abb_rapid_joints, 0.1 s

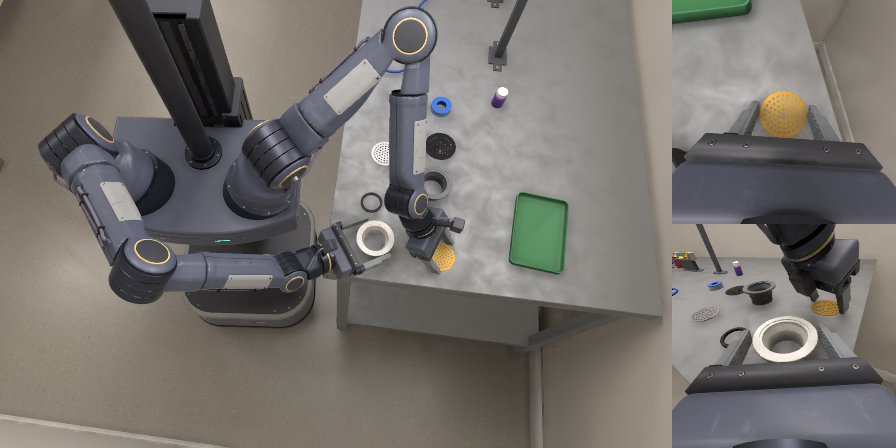R joints -38 92 29 81 87 29 19, 162 414 38, -45 86 -24, 88 47 0, 96. L joints -50 -42 -108 130 51 -38 96, 191 574 16, 24 48 -84, 90 -44 0, 69. Torso joints 541. Camera 555 337 1112, -37 -1 -93, -3 100 0
T_ROB_R: MoveAbsJ [-37.8,92.4,28.9,81.4,87.0,29.5,18.8], vmax, fine, tool0;
T_ROB_R: g_MoveTo 95.7;
T_ROB_L: MoveAbsJ [-49.6,-41.6,-108.0,129.5,51.0,-38.5,96.0], vmax, fine, tool0;
T_ROB_L: g_MoveTo 69.3;
Set_torso [541.4];

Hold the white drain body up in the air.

T_ROB_R: MoveAbsJ [-37.9,92.4,28.8,81.2,86.7,29.6,19.3], vmax, fine, tool0;
T_ROB_R: g_MoveTo 62.9;
T_ROB_L: MoveAbsJ [-50.2,-41.9,-108.6,129.3,51.4,-38.4,95.7], vmax, fine, tool0;
T_ROB_L: g_MoveTo 32.8;
